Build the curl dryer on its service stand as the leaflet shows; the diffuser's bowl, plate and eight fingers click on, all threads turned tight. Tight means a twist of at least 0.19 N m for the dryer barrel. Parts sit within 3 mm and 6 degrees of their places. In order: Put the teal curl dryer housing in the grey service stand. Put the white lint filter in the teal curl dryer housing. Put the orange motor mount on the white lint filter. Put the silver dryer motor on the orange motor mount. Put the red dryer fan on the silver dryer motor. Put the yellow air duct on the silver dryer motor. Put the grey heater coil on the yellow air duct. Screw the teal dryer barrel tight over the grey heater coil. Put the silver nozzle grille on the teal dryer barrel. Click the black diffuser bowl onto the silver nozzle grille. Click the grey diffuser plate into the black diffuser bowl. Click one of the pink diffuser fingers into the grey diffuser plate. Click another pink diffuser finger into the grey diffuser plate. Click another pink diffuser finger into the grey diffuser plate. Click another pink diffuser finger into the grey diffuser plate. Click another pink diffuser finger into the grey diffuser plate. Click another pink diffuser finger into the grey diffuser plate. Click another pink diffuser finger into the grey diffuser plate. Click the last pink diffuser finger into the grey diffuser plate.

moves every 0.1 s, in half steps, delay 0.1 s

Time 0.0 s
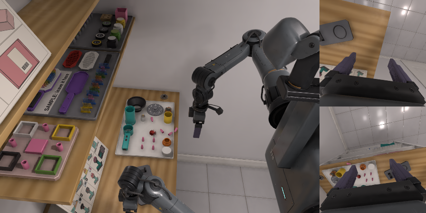C542 R550731465500600500492500400094e605636505 L481747370500600500492500400094e555711322

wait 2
R499502502
R499504502
R498506504497498501500e509514500
R496510504495498502500e513522500
R496514503495498502500e512524499
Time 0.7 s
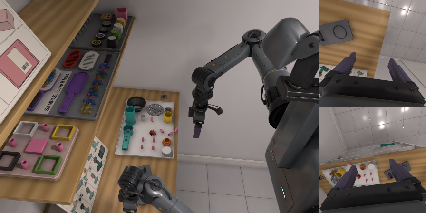C542 R550732465500600499493499400094e606637505 L481747370500600500492500400094e555711322

R496518503496496500500
R493522501493494501500
R492524498493492501500
R491526496492492503500e507536499
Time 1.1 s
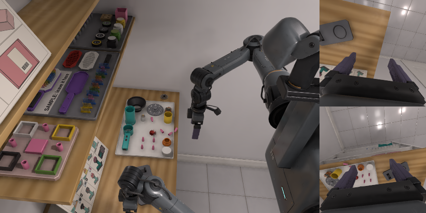C542 R549735466499600494496494400094e608643505 L481747370500600500492500400094e555711322

R487530489490490502500e501538498 Le498502499
R485534486490486502500e497544496
R478538478489482504500e489548495
R479542471489480504500e484550492
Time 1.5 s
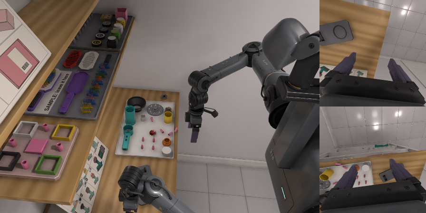C542 R546742464498599487504488401094e609652505 L481747370500600500492500400094e554711322

R475538470489478504500e478548491
R471538463489476504500e470544489
R469538460491472504500e464544487
R466536456493468505500e456540485
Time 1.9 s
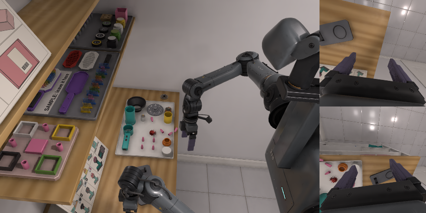C542 R540751457499598479521479404094e604663503 L481747370500600500492500400094e554711322

R462534454495466506500e450534484
R460528455496466507500e445528481
R459526457499464506500e441522479
R460522460501462507500e437514478
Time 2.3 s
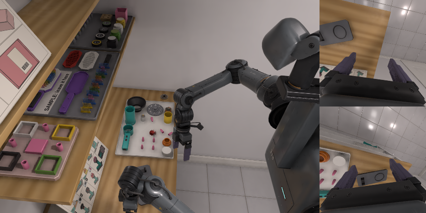C542 R532758447501597474546477414094e592671499 L481747370500600500492500400094e554711322

R459518466503460508500e437508478
R460516473505462507500e437500478
R459512479508464506500e438494476
R457506487510464507500e440486477
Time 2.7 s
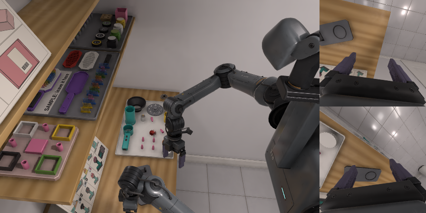C542 R523763439503597477570481431094e578673494 L481747370500600500492500400094e554711322

R458504495512464508500e445484477
R460500500513468506500e449484477
R462498504513472506500e453478479
R465496507513474506500e458474481
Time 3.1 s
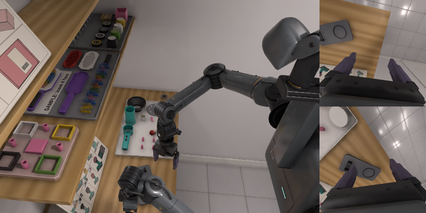C542 R514764438503599486587490451094e566669489 L481747370500600500492500400094e554711322

R466492510512476504500e464478482
R470492510512480504500e470478485
R477494511509484504500e477480488
R481494511507488504500e484484492
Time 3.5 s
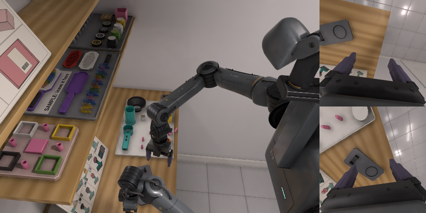C542 R507763440502600495595497468094e558664485 L481747370500600500492500400094e554711322

R487494509506492501500
R491496504504494500500
hold
hold
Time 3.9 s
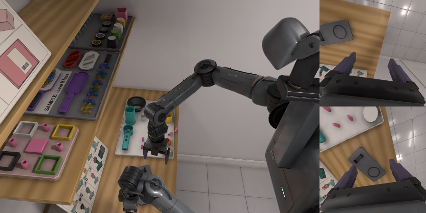C542 R503761441500600500597500475094e555662483 L481747370500600500492500400094e554711322

hold
R498500499 B500496502
B501486505
B503475508
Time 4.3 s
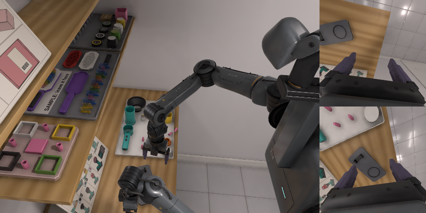C542 R503762442500600500597500476094e554662483 L481747370500600500492500400094e555711323

B504464512
B505455516
B506447519
B507441520
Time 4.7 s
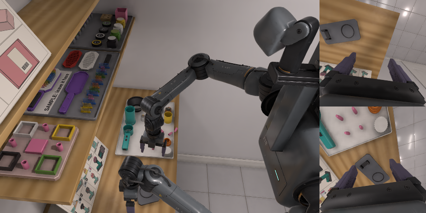C542 R499762454500600500598500479094e549662496 L480747382500600500496500400094e555711335

B508438521
B508436522
B508436523
B507438522
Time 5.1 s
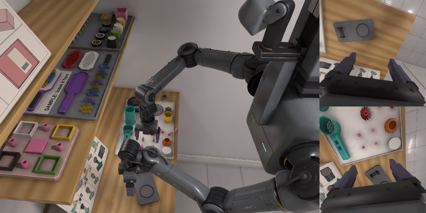C542 R491762475500600500599500486094e539662519 L477747402500600500503500400094e556711359

B507443520
B506449518
B505456516
B504465512
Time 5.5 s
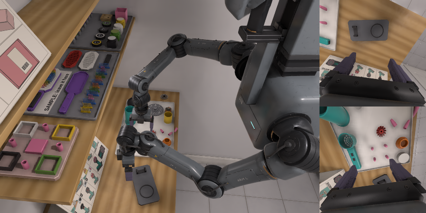C542 R483761492500600500600500492094e528662540 L473747418500600500509500400094e554711381

R501500498 B503476508
B501487505
hold
hold
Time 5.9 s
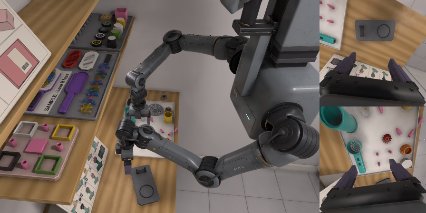C542 R480761499500600500600500494094e522662549 L472747424500600500511500401094e553711391

hold
hold
hold
R492508498500500500460 L504500487499500502500
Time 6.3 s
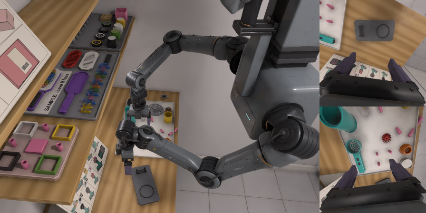C542 R480761498500600500600500494094e522662549 L472747424500600500511500401094e553711391

R479520496500500500460 L508500470499500506500
R462540495500500500460 L514500445497500510500
R449554495 L521500423496500513500
R442560491499500502460 L527500402496500518500e563540437
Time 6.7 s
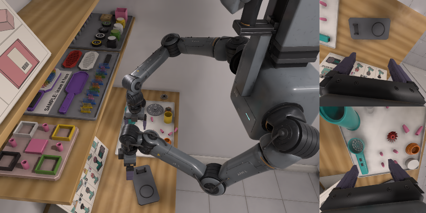C542 R474768498501600500600499494080e520664545 L474747415494600499512499401094e557714386

R442558491499500502473 L531500393496500521500
R458544495 L532502391495500520500
R475526496 L530500390495500520500
R487512500 L530500392495500520500
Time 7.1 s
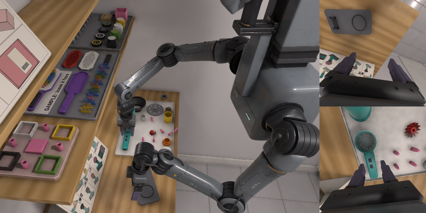C542 R463779496500600500600500495046e515671532 L481746391479598495512497401094e572722372

L532500391495500520500
L530498390495500520500
L531498393494500521500
L529498403495500520500
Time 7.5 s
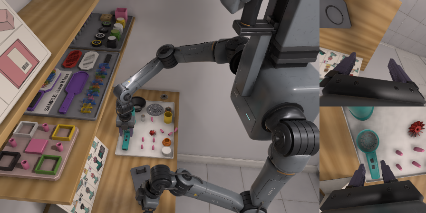C542 R462780496500600500600500494046e515672530 L488746367464593492512496401094e590726365

L524498416496500516500
L514500440496498512500
L510502462496498507500
L504500482
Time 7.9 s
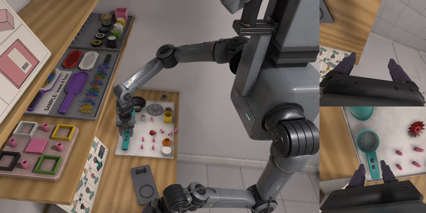C542 R462780496500600500600500494046e515672530 L493746351454588489513494401094e601728374

hold
hold
hold
R500508500
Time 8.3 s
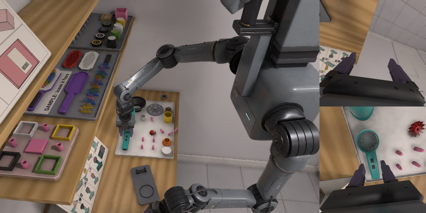C542 R462780496500600500600500494046e515672530 L493746349453588488513494401094e602728375

R499516502
R502526501
R500532500
R500534500
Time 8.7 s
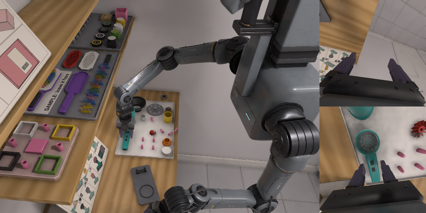C542 R462784496500600500600500494046e515673529 L493746349453588488513494401094e602728375

R499532502
R497526501
R500520500
R500512500
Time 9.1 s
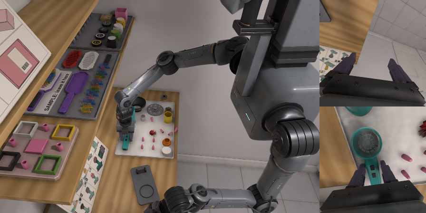C542 R462790496500600500600500494046e515677525 L493746349454588488513494401094e602728374

hold
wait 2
R500500500500500500460
R500500500500500500460
R500500500500500500460
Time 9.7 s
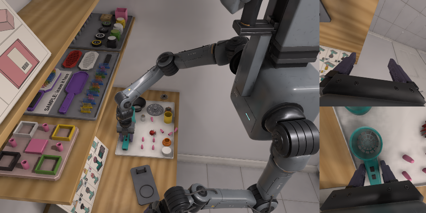C542 R462791496500600500600500494046e515678524 L493746349453588488513494401094e602728375

hold
R500500500500500500466
hold
R500492500
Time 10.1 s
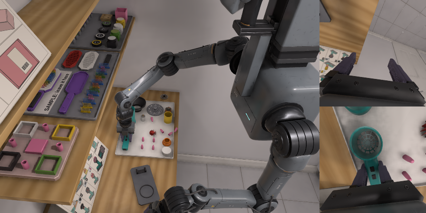C542 R462791496500600500600500494033e515678524 L493746349453588488513494401094e602728375

R500480500
R504462493500488500500
R507444481500468500500
R512450468500450500500e487460512
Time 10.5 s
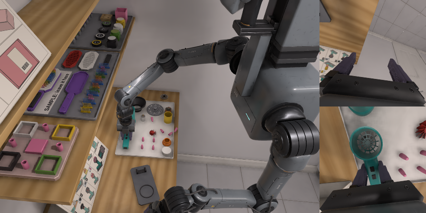C542 R463785495500600500600500502033e515676526 L493746349453588489513494401094e602728375

R517474457501434498500
R521492450501426498500
R521498450500424500500 L501500498
R521496450500424500500
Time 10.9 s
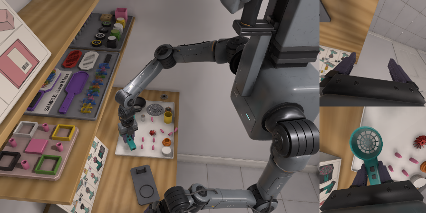C542 R466780485500600500586500551033e512669526 L493746349454588488513494401094e602728375

R521496450500424500500
R519498449500424500500
R520498452500424500500e485480468
R521496450500422500500
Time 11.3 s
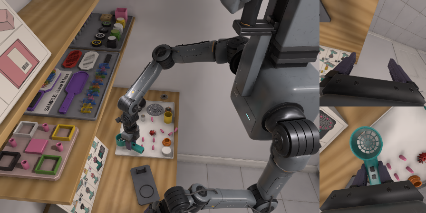C542 R471780474500600500543500590033e509667520 L493746349454588488513494401094e602728375

R518496451500424500500
R519496449500424500500
R521496450500424500500
R521496450498424499500
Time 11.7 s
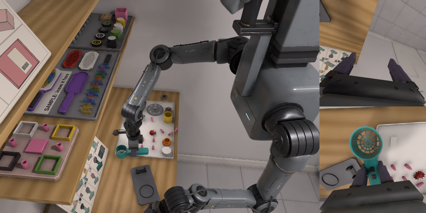C542 R475779463500600500485499599033e506663512 L493746349454588488513494401094e602728375

R520498452500424500500
R520498452500424500500
R521496450500424500500
R521496450500422500500e497490456
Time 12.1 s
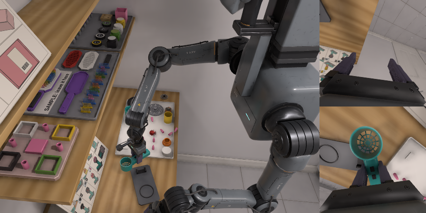C542 R480779452500600500433500574033e505660503 L493746349454588488513494401094e602728375

R519496449500422500500e500498460
R520498452500424500500e501506462
R521498450500424500500e502504461
R520502452500426500500e504506457
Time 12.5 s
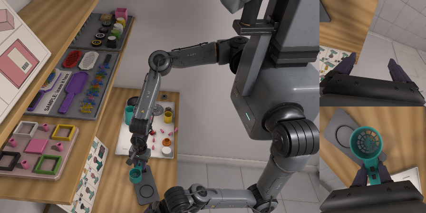C542 R484778441500600500403500523033e504659494 L493746349454588488513494401094e602728375

R519508454500430500500e505504453
R513516464500444500500e506512461
R509520478500464500500e507518477
R505516489500484500500e505516489
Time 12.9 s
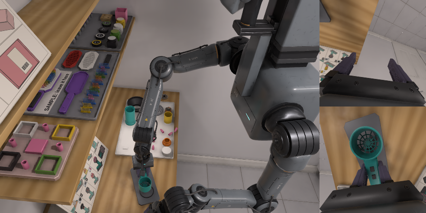C542 R488781432500600500403500476033e506660485 L493746349454588488513494401094e602728375

R502508496
R498502499500498500500
hold
hold
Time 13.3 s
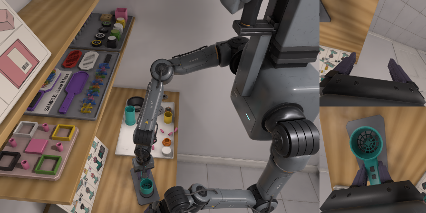C542 R488782431500600500404500471033e507662483 L493746349454588488513494401094e602728375

hold
R502506501
R501516503498500499500
R502524501e506524505
R499526502e509534504
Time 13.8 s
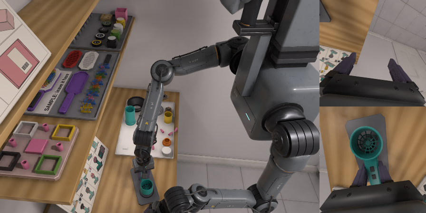C542 R488785432500600500404500471033e507664483 L493746349453588488513494401094e602728375

R500522500
R500518500
R500510500
hold
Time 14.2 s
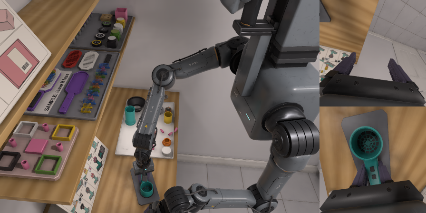C542 R489789431500600500404500471033e509669483 L493746349454588488513494401094e602728375

hold
R500502500498500499530
hold
hold
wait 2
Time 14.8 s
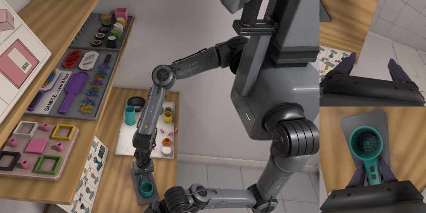C542 R489790431500600499404500471053e509670483 L493746349454588488513494401094e602728375

R500500500
R500498500
R500488500
R500476500e495492515
